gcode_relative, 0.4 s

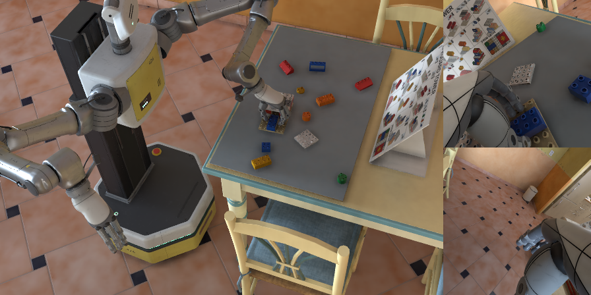R 371 -621 285, 0 0 -100, 90 -43 0, 104, tips 9 -10 133, 25 112 135, 7 113 135, -11 113 131. L 569 116 44, 1 0 -100, -99 -14 -1, 39, tips 14 -23 134, 25 -78 136, 7 -78 135, -11 -43 70. Base. Camera 1070 -1174 1608, -31 55 -78, 91 41 -7

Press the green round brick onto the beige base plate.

T1 G91 G1 X-0.4 Y-0.2 Z0.1
T2 G91 G1 X-0.2 Y-0.8 Z26.8 A0.0 B0.0 C0.0 S39.3
T2 M100 (ring) 0.0 0.2 -1.5
